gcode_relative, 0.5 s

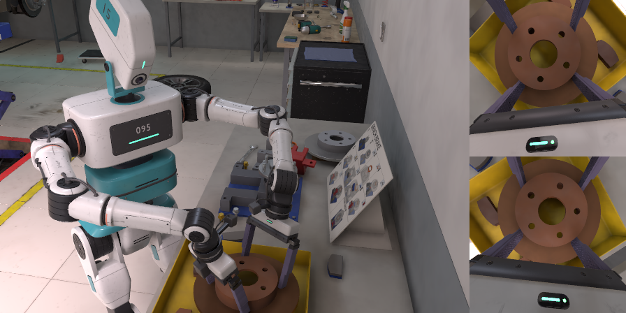R 587 -40 78, 2 29 -96, 100 -3 1, 128. L 585 89 78, 3 -28 -96, -100 -8 -1, 128. Base. Camera 1226 -561 909, -67 57 -47, 65 76 0

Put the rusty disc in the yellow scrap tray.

T1 G91 G1 X-0.3 Y1.8 Z-36.1
T2 G91 G1 X0.0 Y-1.4 Z-36.4 A0.0 B0.0 C0.0 S125.8
